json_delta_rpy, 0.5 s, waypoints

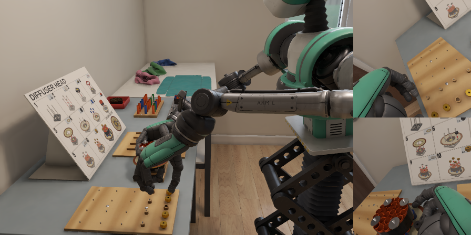R 526 92 878, 2 86 -50, 100 -1 2, 47, tips 18 4 124, 15 89 125, 6 44 74, -10 40 66, -21 39 59. L 461 367 934, 0 -1 -100, -100 3 0, 29, tips 15 -24 124, 23 -69 125, 6 -68 125, -10 -40 65, -21 -39 59. Base. Camera 375 927 1296, 8 -94 -34, -100 -8 -2

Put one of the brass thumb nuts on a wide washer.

{"right": {"position": {"x": 0.4, "y": -0.7, "z": -4.0}, "rotation": {"roll": -0.3, "pitch": 0.5, "yaw": -0.1}, "grip": 0.48, "thumb": {"thumb_x": -1.6, "thumb_y": -0.3, "thumb_z": -0.2}, "index": {"index_x": -2.2, "index_y": -0.9, "index_z": 0.6}, "middle": {"middle_x": 0.0, "middle_y": 0.0, "middle_z": 0.1}, "ring": {"ring_x": 0.0, "ring_y": -0.1, "ring_z": 0.0}, "little": {"little_x": 0.3, "little_y": 0.0, "little_z": -0.4}}, "left": {"position": {"x": -1.6, "y": 4.8, "z": -64.1}, "rotation": {"roll": 0.2, "pitch": 0.1, "yaw": 0.3}, "thumb": {"thumb_x": 0.1, "thumb_y": -0.2, "thumb_z": 0.4}, "index": {"index_x": 0.0, "index_y": 0.7, "index_z": 0.6}, "middle": {"middle_x": -0.3, "middle_y": -0.5, "middle_z": 0.2}, "ring": {"ring_x": 0.0, "ring_y": -0.3, "ring_z": 0.8}, "little": {"little_x": -0.3, "little_y": -0.1, "little_z": 0.7}}, "base": {"forward": 0.1, "left": -0.1, "turn_left": 0.0}}
